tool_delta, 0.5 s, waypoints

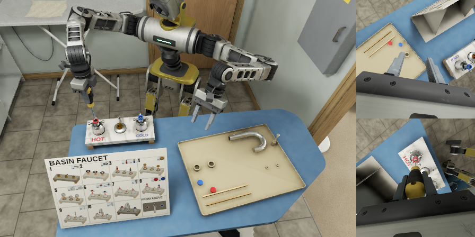R -329 755 736, -1 100 -1, 17 1 99, 31. L 122 744 608, -28 88 -39, -81 0 58, 50. Base. Camera 1040, 4 76 64, 100 -5 0

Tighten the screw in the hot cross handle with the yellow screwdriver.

R501499493500499489490 L500500501500500500500 B500500500
